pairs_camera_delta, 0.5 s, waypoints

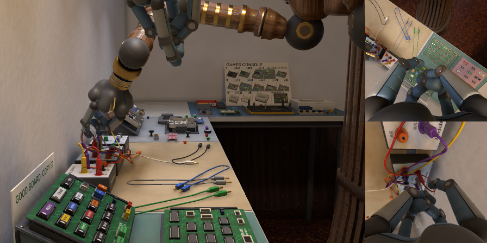R -259 30 1248, -46 74 48, -66 -65 37, 0, tips 0 20 150, 20 0 179, 0 -24 107, -19 0 179. L -11 -130 800, 21 86 47, 97 -12 -22, 0, tips 0 -20 149, 20 0 179, 0 24 107, -20 0 179. Base. Camera 383, 0 -98 -18

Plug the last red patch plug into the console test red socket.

R: position x=+0 y=-2 z=+0 rotation rx=-0.6 ry=-7.4 rz=-3.0 thumb thumb_x=+0 thumb_y=+6 thumb_z=-9 index index_x=+0 index_y=+0 index_z=+0 middle middle_x=+0 middle_y=-2 middle_z=+6 ring ring_x=+0 ring_y=+0 ring_z=+0 | L: position x=+0 y=+0 z=+0 thumb thumb_x=+0 thumb_y=-6 thumb_z=-7 index index_x=+1 index_y=+0 index_z=+0 middle middle_x=+0 middle_y=+1 middle_z=+6 ring ring_x=+0 ring_y=+0 ring_z=-1 | base forward=+0 left=+0 turn_left=+0.0
